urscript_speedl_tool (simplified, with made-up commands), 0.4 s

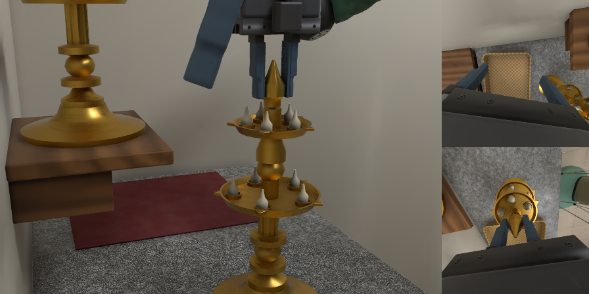R 70 110 677, 0 100 0, 94 0 35, 32. L -13 51 410, -33 93 -13, -2 13 99, 110. Base. Camera 1205, 0 27 96, 100 0 0

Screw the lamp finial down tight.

right: speedl(in_tool([-0.001, 0.000, -0.001, 0.00, 0.00, 0.00]), a=5)
right: rq_move(153)
left: speedl(in_tool([0.000, -0.001, 0.000, 0.00, 0.00, 0.00]), a=5)
left: rq_move(0)
set_base([0.000, 0.000, 0.000])
